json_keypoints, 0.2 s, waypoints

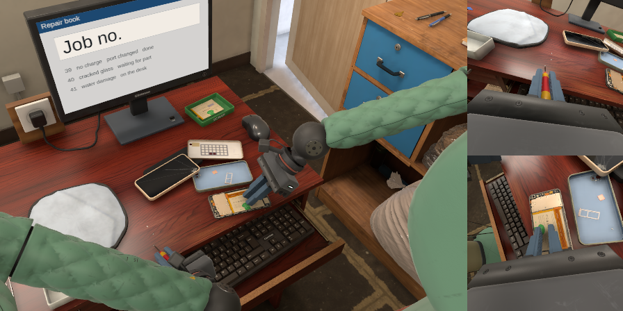R 608 -194 21, 15 66 -74, 97 -22 0, 13. L 568 57 19, 92 9 -38, 10 -99 0, 13. Base. Camera 95 211 824, 58 -40 -71, -53 -85 4
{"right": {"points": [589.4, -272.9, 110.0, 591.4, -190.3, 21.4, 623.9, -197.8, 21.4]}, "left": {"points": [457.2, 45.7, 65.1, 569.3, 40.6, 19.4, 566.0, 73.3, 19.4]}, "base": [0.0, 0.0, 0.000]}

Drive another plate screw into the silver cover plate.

{"right": {"points": [589.7, -271.9, 105.7, 590.2, -190.2, 16.3, 622.8, -197.2, 16.2]}, "left": {"points": [457.6, 45.6, 65.9, 568.6, 47.0, 19.3, 566.5, 66.9, 19.1]}, "base": [0.0, -0.1, 0.000]}
